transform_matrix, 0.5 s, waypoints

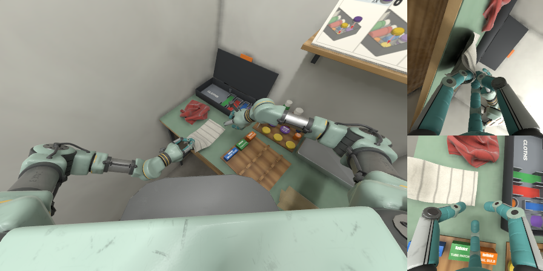R 564 -171 904, 45 35 -82, 42 -89 -15, 40, tips 0 -28 146, 24 14 147, -24 14 147. L 471 40 879, 68 -68 -26, 71 52 48, 0, tips 0 5 148, 9 -7 149, -6 -3 148. Base. Head -3 56. Camera 97 -4 1491, 55 -3 -83, -5 -100 0
right matrix: 0.785 0.423 0.453 0.564 0.279 -0.893 0.352 -0.171 0.554 -0.150 -0.819 0.904; gripper: 0.040; thumb: 0.000 -0.028 0.146; index: 0.024 0.014 0.147; middle: -0.024 0.014 0.147
left matrix: 0.194 0.706 0.681 0.471 0.514 0.518 -0.683 0.040 -0.835 0.483 -0.263 0.879; gripper: 0.000; thumb: 0.000 0.005 0.148; index: 0.009 -0.007 0.149; middle: -0.006 -0.003 0.148
base: 0.000 0.000 0.000
head: -0.053 0.979

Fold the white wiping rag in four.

right matrix: 0.785 0.423 0.453 0.564 0.278 -0.894 0.352 -0.171 0.554 -0.150 -0.819 0.904; index: 0.025 0.014 0.147
left matrix: 0.093 0.791 0.605 0.459 0.633 0.422 -0.649 0.038 -0.769 0.443 -0.461 0.958; gripper: 0.047; thumb: 0.000 -0.026 0.126; index: -0.029 0.017 0.114; middle: 0.030 0.017 0.114
